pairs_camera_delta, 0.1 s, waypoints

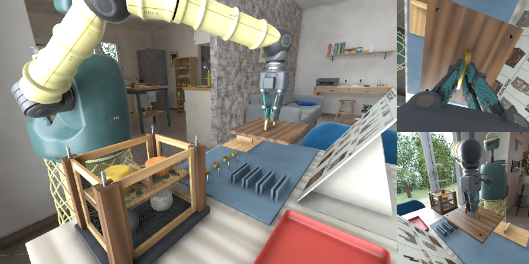R 252 -57 654, 3 96 29, 76 17 -63, 11. Base. Camera 328, -3 -96 -29

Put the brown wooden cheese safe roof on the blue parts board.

position x=+54 y=+24 z=+47 rotation rx=-0.3 ry=+0.2 rz=-0.5 grip=-11 | base forward=+0 left=+0 turn_left=+0.0
